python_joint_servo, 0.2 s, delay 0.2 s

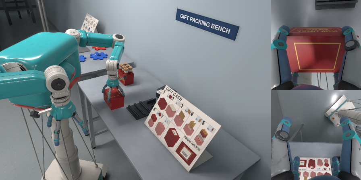R joints 126 100 -116 122 -67 86 129, 338 -397 387, -1 1 -100, 0 100 1, 126, tips 0 -73 123, 72 0 123, 0 72 123, -72 0 123. L joints 67 50 -78 123 -106 82 82, 341 165 161, 0 -1 -100, 100 -9 0, 126, tips 0 75 121, 76 0 121, 0 -76 121, -77 0 120. Torso joints 607. Base. Camera 672 -862 916, -14 82 -56, 98 20 4
right.servo_j([2.197, 1.745, -2.016, 2.125, -1.171, 1.494, 2.246])
right.gripper.move(0.126)
right.move_thumb(0.000, -0.073, 0.123)
right.move_index(0.072, 0.000, 0.123)
right.move_middle(0.000, 0.072, 0.123)
right.move_ring(-0.072, 0.000, 0.123)
left.servo_j([1.166, 0.877, -1.359, 2.152, -1.851, 1.432, 1.427])
left.gripper.move(0.126)
left.move_thumb(0.000, 0.075, 0.121)
left.move_index(0.076, 0.000, 0.121)
left.move_middle(0.000, -0.076, 0.121)
left.move_ring(-0.077, 0.000, 0.120)
torso.move(0.607)
base.move(0.000, 0.000, 0.000)

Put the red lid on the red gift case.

right.servo_j([2.202, 1.746, -2.013, 2.122, -1.167, 1.501, 2.245])
left.servo_j([1.140, 1.262, -1.307, 2.292, -1.737, 1.368, 1.214])
left.gripper.move(0.122)
left.move_thumb(0.000, 0.072, 0.122)
left.move_index(0.072, 0.002, 0.123)
left.move_middle(0.001, -0.071, 0.123)
left.move_ring(-0.076, 0.001, 0.120)
torso.move(0.604)
